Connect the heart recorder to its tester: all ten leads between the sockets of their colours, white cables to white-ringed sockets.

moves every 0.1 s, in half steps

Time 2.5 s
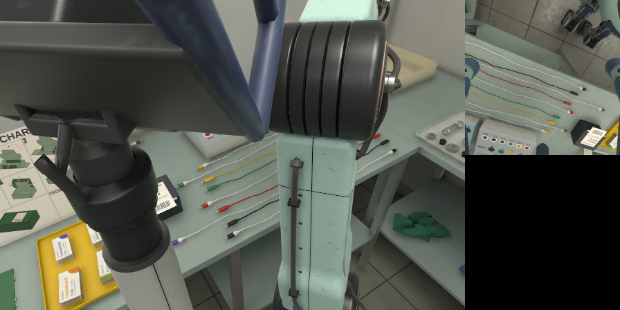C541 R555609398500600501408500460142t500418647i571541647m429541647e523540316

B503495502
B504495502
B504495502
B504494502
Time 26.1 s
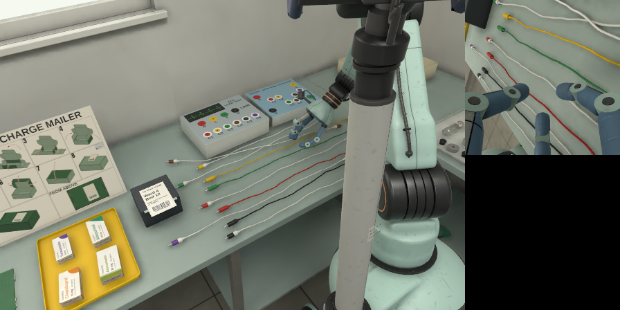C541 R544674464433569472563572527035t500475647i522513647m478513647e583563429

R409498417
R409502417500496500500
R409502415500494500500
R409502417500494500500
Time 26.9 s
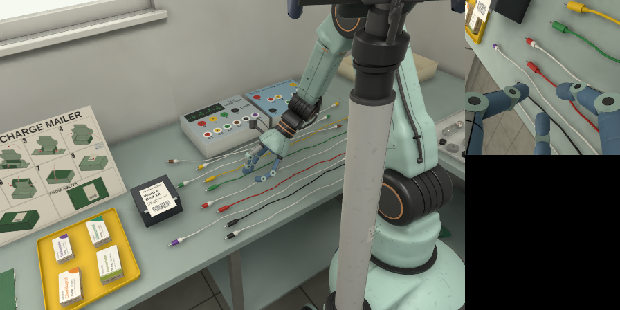C541 R505675426437570467562571533035t500475647i522513647m478513647e565554412

R412504421500496500500
R414508420500496500500
R414512422500496500500
R416516426500496500500
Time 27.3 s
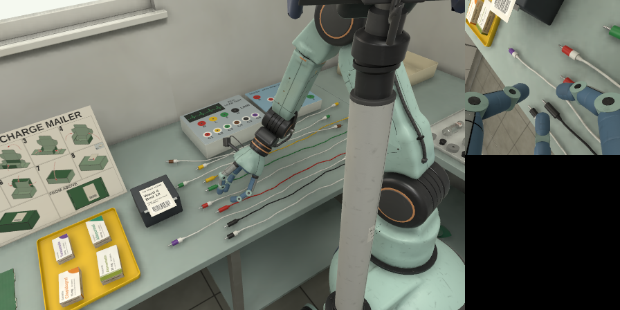C541 R487677408439571465562570535035t500475647i522513647m478513647e555554405

R420522432500496502500
R425526434500496502500
R433528443
R444528452500498500500
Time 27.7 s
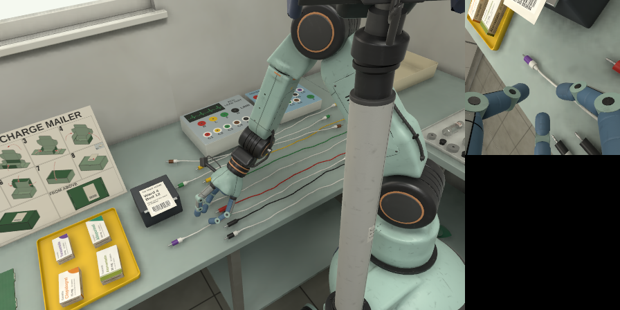C541 R472683394440571464561570537035t500475647i522513647m478513647e544558402

R461520469
R483508487
hold
hold
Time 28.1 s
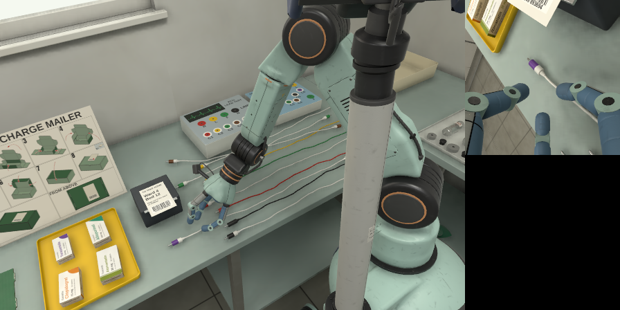C541 R469685391440571463561570537035t500475647i522513647m478513647e539561401

R500500500
R490506495t500505500i495497500m505497500
R471514486
R456520479t500505500m505497500
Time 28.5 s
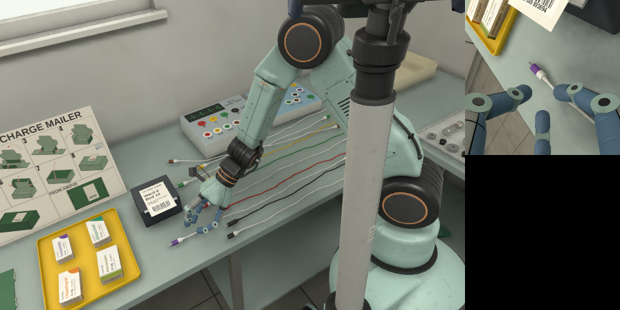C541 R465687389440571463561570537027t500479647i519511647m482511647e537562401

R454522476500502500500t500501499i499499499m502499499
R458522479t500507497i491495496m509494495
R463524483t500503500i497498500m502499500
R473524488t500507498i491495496m509495496
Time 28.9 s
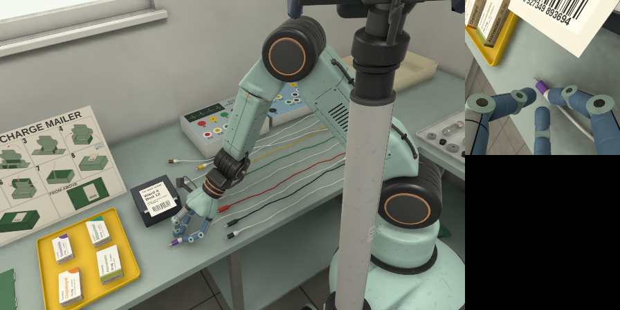C541 R456692385440571464561570536015t500484645i514508645m487507645e529567399

R485522493t500513494i484491491m516491491
R496520496t500498501i502501501m498501501
R500518500i505504503m495505503
R500516500500502500500i506507504m493508504
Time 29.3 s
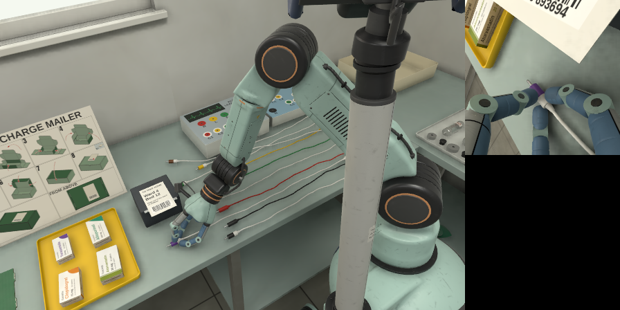C541 R455695384440571464561570536011t500486645i513504644m487504645e526571400

Ri504507503m495507503
Ri505509504m495509504
Rm494510504
Ri506511505m494511505
R498510500i506512505m493512505
R498514500i506513505m493513505
R498518498i507513505m492514505
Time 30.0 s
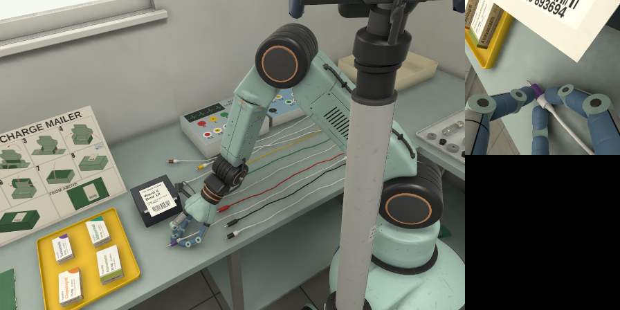C541 R455695384439571464561571536014t500482646i513504645m487504645e526571400

Ri508515505m492515505
Rm492516505
Ri509517506m491517506
Ri509518506m491518506
Ri483494491m517494491
hold
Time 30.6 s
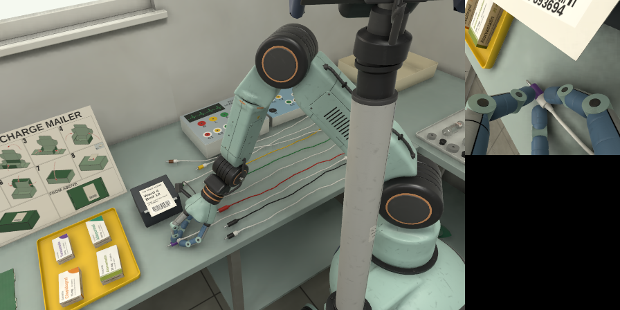C541 R455696384439571464561571536011t500482646i511501644m488501644e526571400

R498516498i483495491
Rt500501500i485501494m515501494
Ri486503495m515503495
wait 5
R500500500
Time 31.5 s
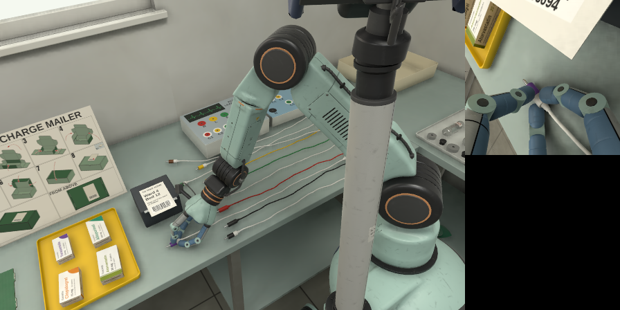C541 R455697384439571464561571536011t500481647i511499643m489499643e525572400

R500494498
R500486498
R500478500i485499493m516498493
R502470500i484496492m516495492
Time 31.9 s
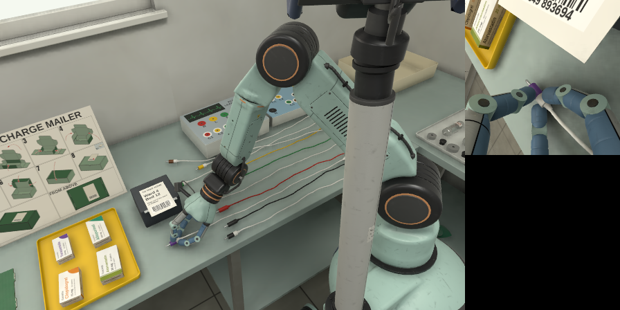C541 R455694384439571464561570536011t500483647i511502644m489502644e527569399

R502468500m517495491
R500478500i483495491m517495491
hold
hold
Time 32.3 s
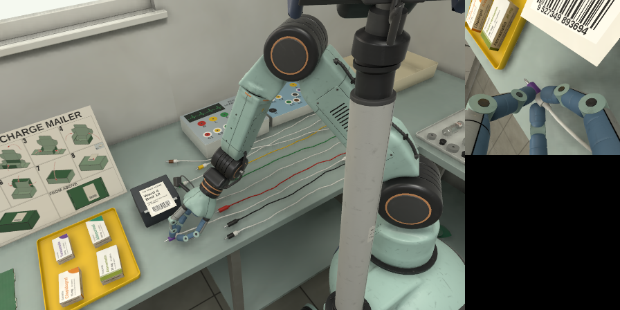C541 R455689384439571464561570536010t500483647i512499644m489499644e530566398

hold
R512482525498492504500
R524460552496484506500
R534440574494476506500
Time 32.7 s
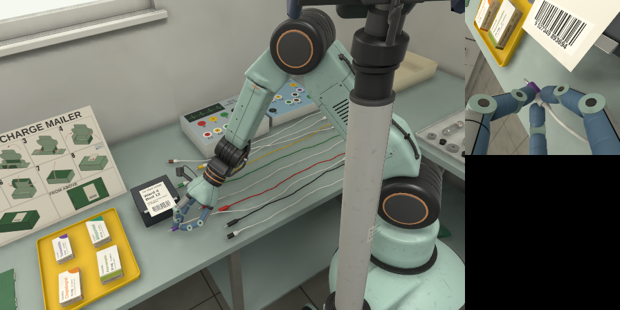C541 R458683391440568458556573539011t500482647i511499644m489499644e534565401

R537430583494472502500
R539428591498470496500
R542428597499470492500
R544432601503470486500
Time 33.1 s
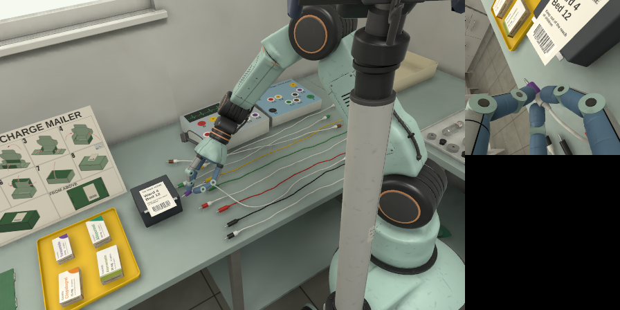C541 R466669408450569447549573548011t500482647i511499644m489499644e544561408

R544440605508472479500
R545452609512476473500
R547460613516478469500
R547470615521482464500
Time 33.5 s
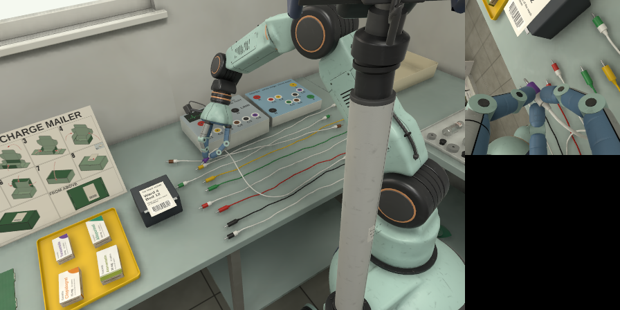C541 R477658432474580446550559563011t500482647i511499644m489499644e546563413

R545482613527486462500
R545490613531492459500
R547494613535496459500
R547496611541500457500
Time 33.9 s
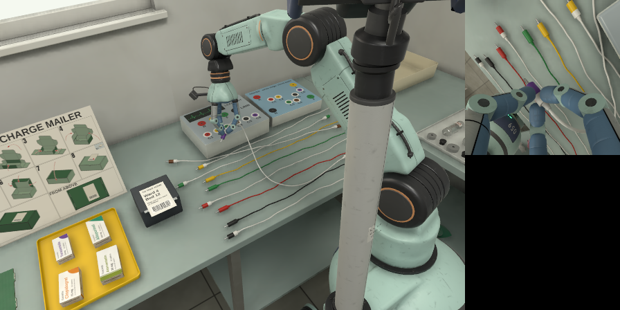C541 R489656461507595468560522577011t500482647i511499644m489499644e542570419

R544498607543504457500
R540500599545510460500
R538500597547512462500
R537500591547514464500
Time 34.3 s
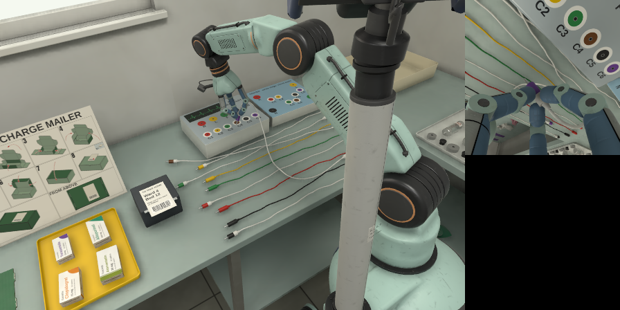C541 R498655481530595494566484573011t500482647i511499644m489499644e538577423

R535506590548516466500
R535510590550516468500
R535516590550516470500
R535524586546516474500
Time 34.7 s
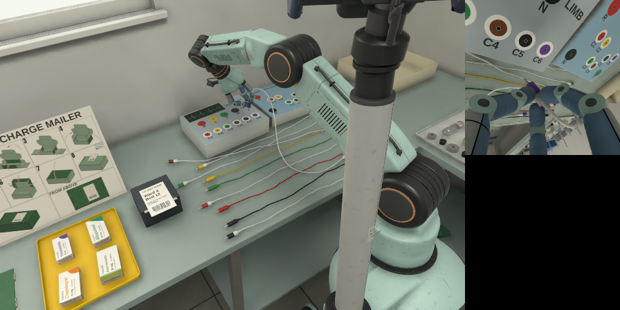C541 R507656502552583521566445551011t500482647i511499644m489499644e533587427

R530532576538514479500
R518536551525508486500
R506536524513504493500
R500524506
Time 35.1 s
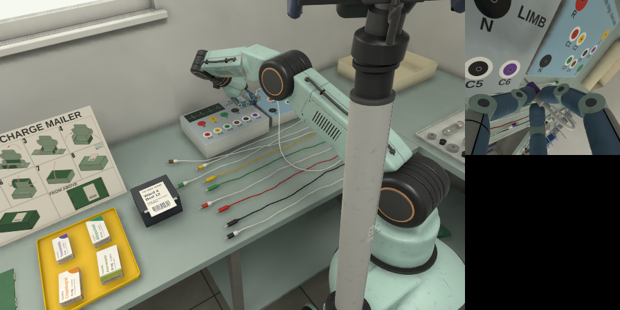C541 R512663514563571531563430534011t500482647i511499644m489499644e531598432

hold
hold
hold
hold
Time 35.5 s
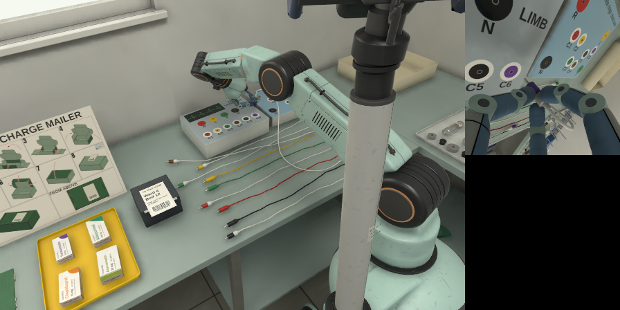C541 R512664514563571532563430533011t500482647i511499644m489499644e530598432

hold
R498502500
hold
hold
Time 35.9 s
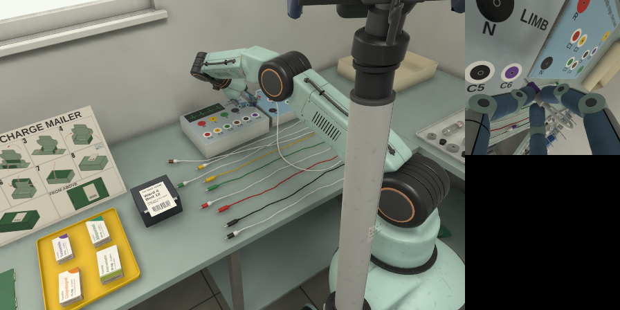C541 R512664514563571532563430533011t500482647i511499644m489499644e530599432

hold
hold
hold
R500508496
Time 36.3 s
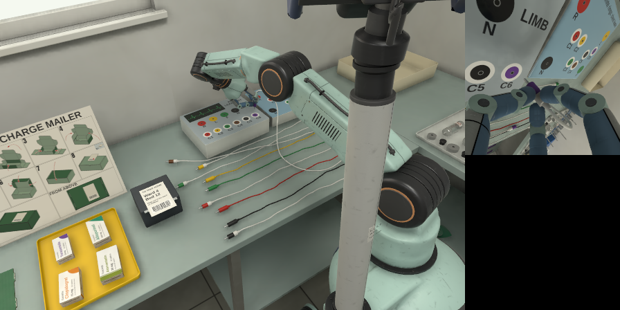C541 R512664514563571532563430533011t500482647i511499644m489499644e530599432

R501516492
R501520490500500502500
R501518492
R502514496
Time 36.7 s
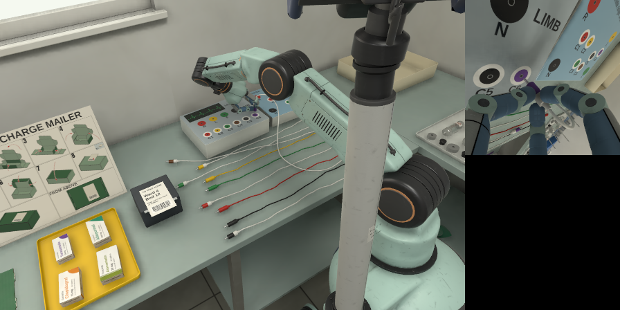C541 R512668512562572532563430533011t500482647i511499644m489499644e530597431

R500512498
R500510500
R500508500
R500506500
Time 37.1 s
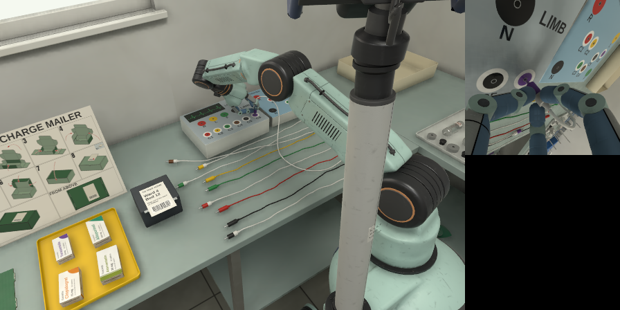C541 R512670512562572532563430533011t500482647i511499644m489499644e530598432

hold
hold
hold
R500506500
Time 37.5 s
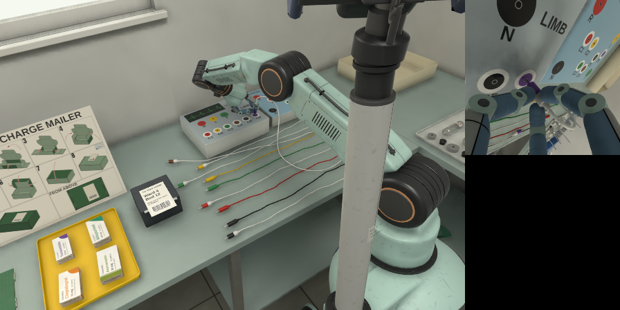C541 R512670512562572532563430533010t500482647i511499644m489499644e530598432

R500510500
R498512500
R498512500
hold
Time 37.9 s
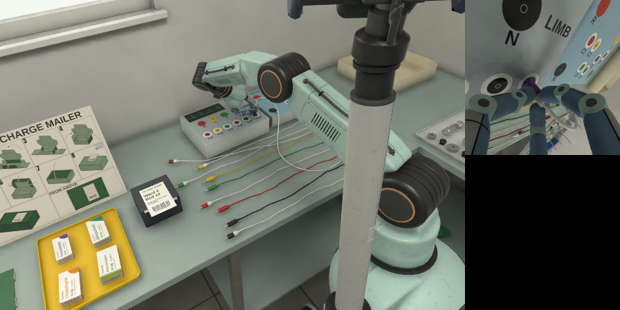C541 R512672512562572532563430533010t500483647i511500644m489500644e530599432

R500506500
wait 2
R500502500i491498496m509498496
R500500500i499500500m501500500
Rt500498500i502501500m498501500
R500500500500500504500t500499500
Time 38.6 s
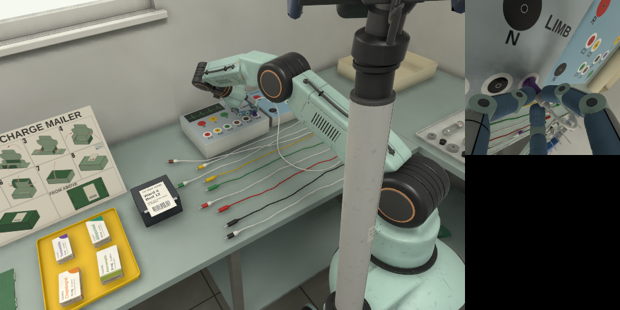C541 R512672512562572532563430533012t500482647i513500645m488500645e530599432

R502496500493500517500
R506492502484500529500
R506490504481500538500
R506490502481500538500
